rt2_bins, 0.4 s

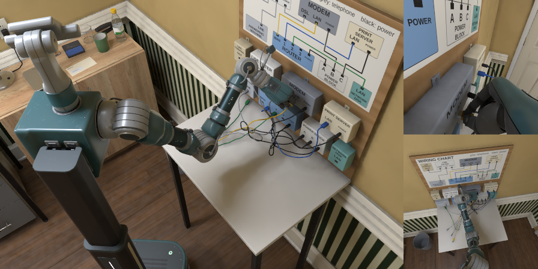R 372 -662 270, 28 -46 -84, -73 -67 12, 0, tips 13 40 124, 17 49 125, 6 43 73, -10 40 65, -21 39 58. Base. Camera -626 -486 1248, 64 11 -76, 8 -99 -8

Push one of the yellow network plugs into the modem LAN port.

0 128 130 131 128 128 128 255 129 129 128 129 127 128 128 128 126 128 129 126 128 129 126 128 128 128
